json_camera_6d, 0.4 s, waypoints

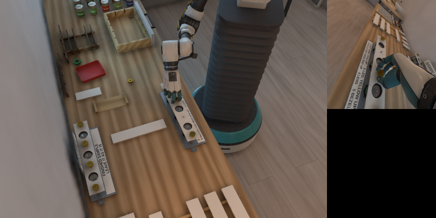R 54 -51 1375, 0 63 77, 9 77 -63, 12, tips 14 33 123, 28 58 124, 2 62 125, -10 40 60, -21 40 54. Base. Camera 1158, 0 -60 -80
{"arm": {"position": [0.054, -0.051, 1.375], "rotation": [0.996, -0.072, 0.054, 0.090, 0.770, -0.631], "gripper": 0.012, "thumb": [0.014, 0.033, 0.123], "index": [0.028, 0.058, 0.124], "middle": [0.002, 0.062, 0.125], "ring": [-0.010, 0.040, 0.060], "little": [-0.021, 0.040, 0.054]}, "base": [0.000, 0.000, 0.000]}

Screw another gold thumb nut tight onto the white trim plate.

{"arm": {"position": [0.053, -0.050, 1.373], "rotation": [0.996, -0.069, 0.055, 0.088, 0.768, -0.634], "gripper": 0.002, "thumb": [0.018, 0.046, 0.120], "index": [0.022, 0.056, 0.123], "middle": [0.006, 0.056, 0.122], "ring": [-0.010, 0.041, 0.057], "little": [-0.021, 0.041, 0.051]}, "base": [0.000, 0.000, 0.000]}
